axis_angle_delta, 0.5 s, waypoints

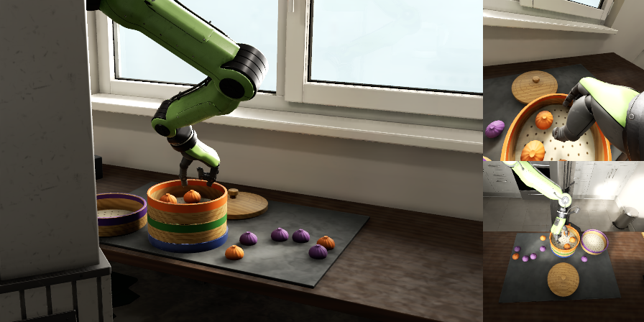R 264 -456 151, 35 6 -93, -9 -99 -10, 32, tips 15 14 124, 15 79 125, 6 44 74, -10 40 66. Camera -1253 105 668, 88 -39 -28, -41 -91 1

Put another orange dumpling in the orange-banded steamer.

position: -12.1 0.3 0.7; rotation: -0.22 0.93 0.29 18.3; gripper: 3.2; thumb: 0.0 0.0 0.0; index: 0.0 0.0 0.0; middle: 0.0 0.0 0.0; ring: 0.0 0.0 -0.1
